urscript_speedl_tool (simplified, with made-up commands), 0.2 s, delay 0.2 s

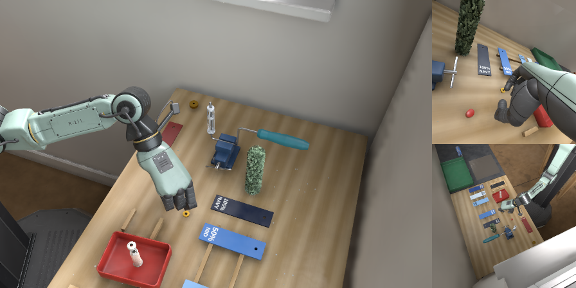R -98 830 528, 0 100 1, 58 0 -82, 14, tips 23 33 129, 23 80 131, 8 52 89, -13 48 79. Base. Camera 859, 0 76 64, 100 1 0

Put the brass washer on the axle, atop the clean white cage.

speedl(in_tool([0.006, 0.063, -0.004, 0.01, 0.01, 0.47]), a=5)
rq_move(223)
set_thumb([0.000, 0.000, 0.000])
set_index([0.000, 0.000, 0.000])
set_middle([0.000, 0.000, 0.000])
set_ring([0.000, 0.000, 0.000])
set_base([0.000, 0.000, 0.00])
